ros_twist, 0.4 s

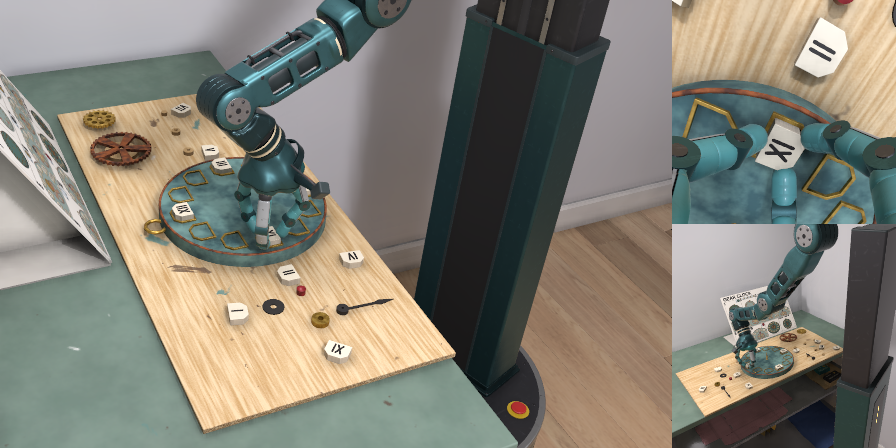R 461 -45 49, 1 0 -100, 92 -39 1, 28, tips 0 -22 152, 19 11 153, -20 11 153. Base. Camera 1219 749 889, -61 -53 -60, -70 71 9

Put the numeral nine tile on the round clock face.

twist: {linear: {x: 0.000, y: 0.000, z: 0.009}, angular: {x: 0.00, y: 0.00, z: 0.00}}
gripper: {position: 0.043}
thumb: {thumb_x: 0.000, thumb_y: -0.019, thumb_z: 0.001}
index: {index_x: 0.016, index_y: 0.011, index_z: 0.001}
middle: {middle_x: -0.015, middle_y: 0.011, middle_z: 0.000}
cmd_vel: {linear: {x: 0.000, y: 0.000}, angular: {z: 0.000}}
